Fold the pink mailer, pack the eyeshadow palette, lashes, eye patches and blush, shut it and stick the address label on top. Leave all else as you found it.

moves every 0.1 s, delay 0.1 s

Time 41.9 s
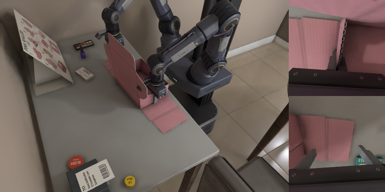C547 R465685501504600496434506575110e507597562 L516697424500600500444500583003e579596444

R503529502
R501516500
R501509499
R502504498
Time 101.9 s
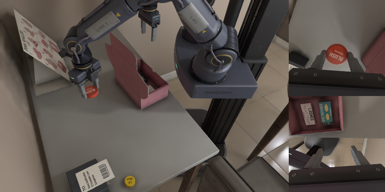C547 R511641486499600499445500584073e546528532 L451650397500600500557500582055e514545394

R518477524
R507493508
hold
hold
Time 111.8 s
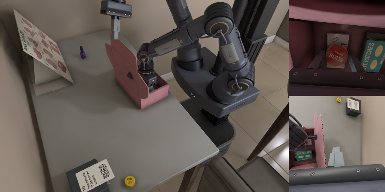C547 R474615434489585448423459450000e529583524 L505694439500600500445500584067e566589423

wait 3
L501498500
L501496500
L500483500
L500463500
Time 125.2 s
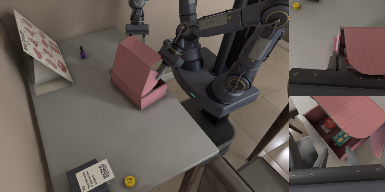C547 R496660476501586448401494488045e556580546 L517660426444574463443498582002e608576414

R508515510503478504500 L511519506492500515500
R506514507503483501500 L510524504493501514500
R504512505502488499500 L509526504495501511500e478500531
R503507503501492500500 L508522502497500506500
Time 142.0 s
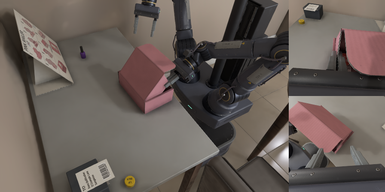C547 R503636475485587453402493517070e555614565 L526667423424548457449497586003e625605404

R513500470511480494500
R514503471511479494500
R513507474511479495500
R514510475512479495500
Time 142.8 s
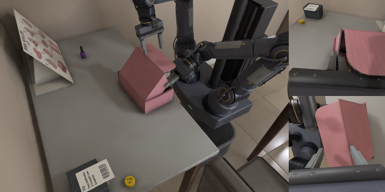C547 R515643452521597490411515457070e552601519 L526667422424549457449497586003e625605404

hold
hold
R501500500500500500500
R500501500 L501502499502500500511
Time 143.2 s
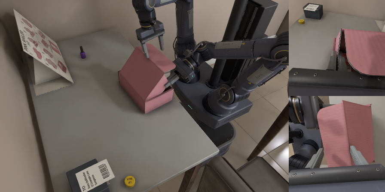C547 R516644451522597492412516454070e552601515 L526667422424549457449497586003e625605404

R494508500501496498500
R489515499502492497500 L502501500502500499500
R492512499501494498500 L504499502
R498504500 L508495504
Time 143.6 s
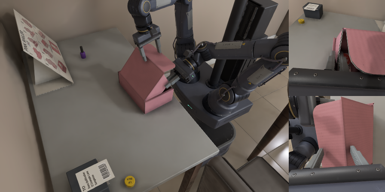C547 R512649451525597496417519448070e550602512 L526667422424549458450496586014e626605404

R501503501499500502500 L516490509
R502505502498500503500 L522487508
L525490492
R501501501 L525495473501500499500e515531449
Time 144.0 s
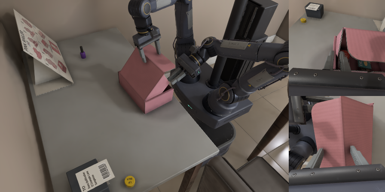C547 R513650451523597494417516447070e550602513 L533663425424550458450496586014e628608397

L512499460506500491500e516536450
L498501455511500483540e514529466
L485504459512500480540e506508491
L477507467512501480540
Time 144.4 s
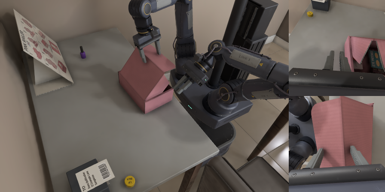C547 R513650451523597494417516447070e550602514 L536663407434567466449494586014e634621378

L475507476511501483540e490476529
L477506482509500487540e486469543
L480506486507500489540e480464560
L480504486507500490540e469463579
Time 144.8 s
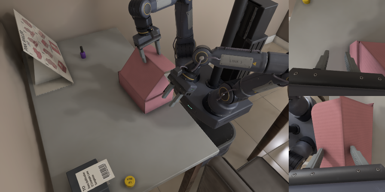C547 R513650451523597494417516447070e550602513 L525667397453585478449493586048e630612389

L479504487507500490536e454471580
L478505488506501490500e443485560
L478508488507501489500e437496540
L476515496509501486500e432507522
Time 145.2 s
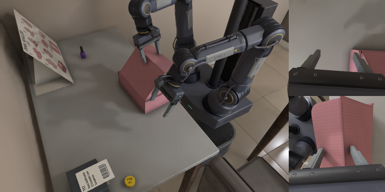C547 R513650451523597494417516447070e550601513 L516669391467594488448493585090e611600421

L472523506512501483500e424516511
L471527520512501484500
L472525532510501487500
L474517543506500492500
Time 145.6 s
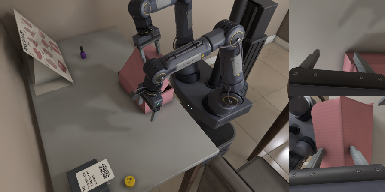C547 R512650451523597494417516447070e550602514 L502680398493600505447492585090e576608429

L476509548
L484503535
L495500512
hold
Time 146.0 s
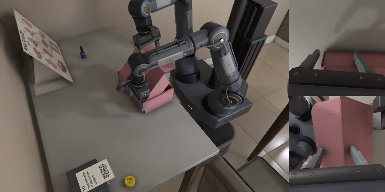C547 R512650451523597494417516447070e550602514 L495683412496600507447492584090e570611434

hold
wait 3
L501499499
hold
hold
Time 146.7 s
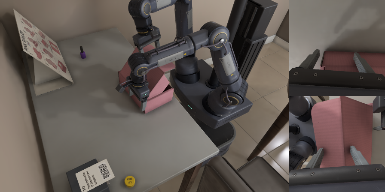C547 R512650451523597494417516447070e550602514 L495683412495600507447491584090e570611434

hold
R502505502496499507500 L502499504500499500500
R503511503491498514500 L503499508500498500500
R503516503488498517500 L504499509
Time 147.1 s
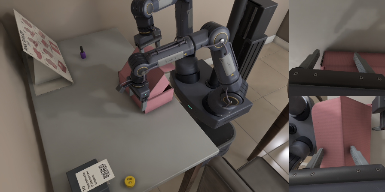C547 R513652451516598490416508446070e551601516 L495683413495600507446491584090e571611434

R500519501488500518500 L503499507
R498521499490500516500
R496520497492500512500
R494518495495500507500
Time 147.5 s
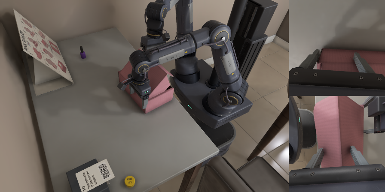C547 R512660451492596474418479446070e554602534 L496683415495600507445492583090e572610435

R494515495
R493513495
R494511496501500499500
R498509499500500500500 L502500501
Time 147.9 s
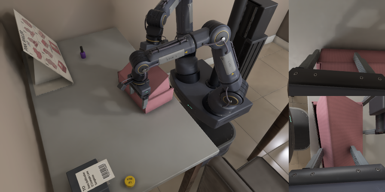C547 R509667449489595472419475447070e554602535 L496683415495600507445491583090e572610435

R502508501499500502500
R503509502499500502500
R504509502
R503508502
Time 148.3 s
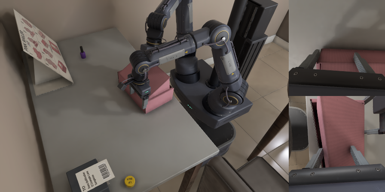C547 R510670450486595470420472447071e554602536 L496683415495600507445491583090e572610435

R503506502501500498519
R505505503502500496500
R507504504504500495500
R509503505504500496500
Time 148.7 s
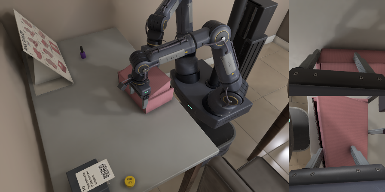C547 R511672451489595472419475447077e554602536 L496683415495600507445491583090e572610435

R508503505502500497500
R508506505502500497500
R507510504502500497500
R506512504502500497500
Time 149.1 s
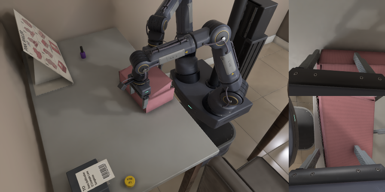C547 R514674452492596475418479446090e554602536 L496683415495600507445491583090e572610435

R506512503502500497500
R504511502
R503509502
R502505501
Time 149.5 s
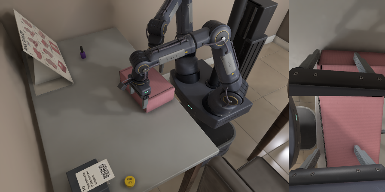C547 R515679453495597476418482446090e554602534 L496683415495600507445491583090e572610435

R501502501
hold
hold
R501488501 L498490498e498501502
R501475501501500499460 L496478496500500500460e498501501
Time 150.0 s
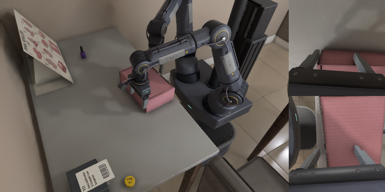C547 R515679453495597476418482446090e554602534 L496682415495600507445491583090e572610435

R501469500500500500460 L500465494499500500460
R501469499500500500460 L506458487498502499460
R502470500 L514466472493508497460
R501472500500500500460 L521478455487515495464
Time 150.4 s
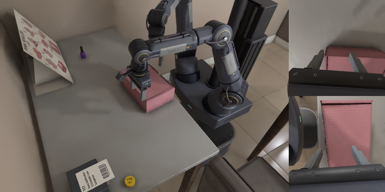C547 R515666453495597476418483446068e554602537 L497667410496600504448494585059e573609434

R501482500500500500460 L525485446484518494500
R501494500500500500466 L525489443484517494500e507497494
L522491443484517493500
L517490443483518493500
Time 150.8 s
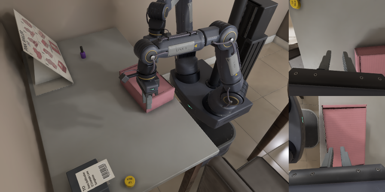C547 R515660453495597476418483446013e554602537 L507661386503598481472519594030e576608430

L507490445482519494500
L497489448482519495500
R501500500 L485489454482518498500
L474489457482518502500
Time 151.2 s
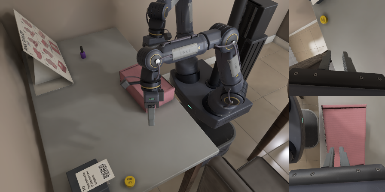C547 R515660453495597476418483446013e554602537 L508656363502590456501544590030e576608426

L462488462482518504500
L453488465482519504500
L447489469482519504500e474516494
L443488471482519505500
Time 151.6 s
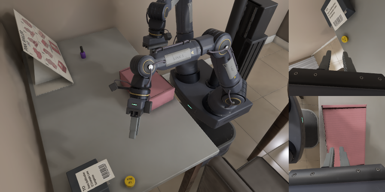C547 R515660453495597476418483446013e554602537 L490651346483575436521566572030e569612423

L442488472483518505500
L447489475484516505500
L466493485490511503500
L487497496496505502500
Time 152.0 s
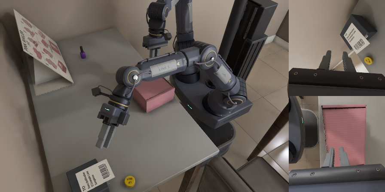C547 R515660453495597476418483446013e554602537 L467647335463557427531582548030e558621417

hold
hold
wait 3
L500499501
hold
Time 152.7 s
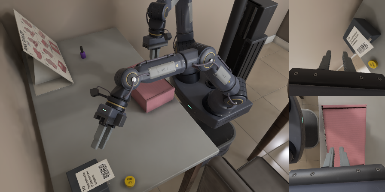C547 R515660453495597476418483446013e554602537 L465647334460556427532583546030e557622416

hold
hold
B498497501
B492490504
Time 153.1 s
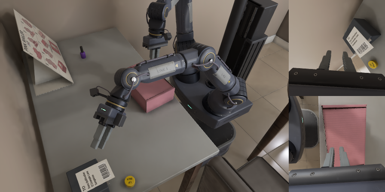C547 R515660453495597476418483446013e554602537 L465647335460556427532583546030e556622416

B483479508
B475469511
B468460514
B465456516
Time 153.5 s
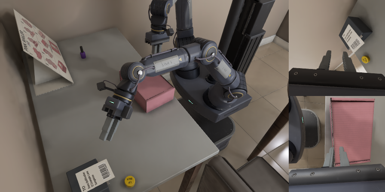C547 R519660464496597476419483443013e555602547 L472647344462556426530583547030e560622426

B464455517
B465456517
B468460515
B473466512
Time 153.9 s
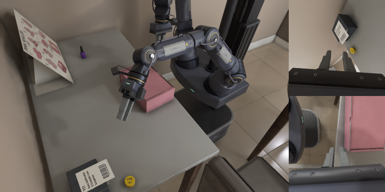C547 R525660485497597476422483439013e556602569 L484646362466555424528583548030e568622448

B480476509
B490487505
hold
hold
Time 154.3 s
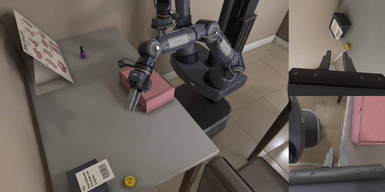C547 R527660494498597476424483438013e557602581 L489646371468555423527583549030e571622461

hold
hold
hold
hold
